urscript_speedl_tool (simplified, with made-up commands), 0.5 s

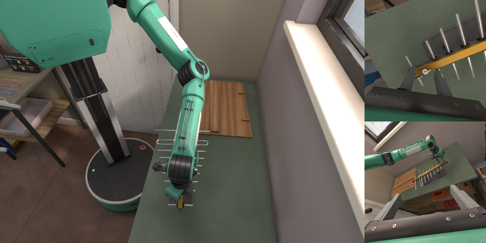R -475 437 354, 87 47 14, -8 41 -91, 110. L -1 766 297, 0 100 0, 60 0 80, 41. Base. Camera 908, 0 76 65, 100 -1 0

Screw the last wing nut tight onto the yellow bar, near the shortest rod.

right: speedl(in_tool([0.000, 0.000, 0.000, 0.00, 0.00, 0.00]), a=5)
right: rq_move(0)
left: speedl(in_tool([0.001, -0.001, 0.000, 0.01, -0.01, -2.00]), a=5)
left: rq_move(160)
set_base([0.000, 0.000, 0.000])
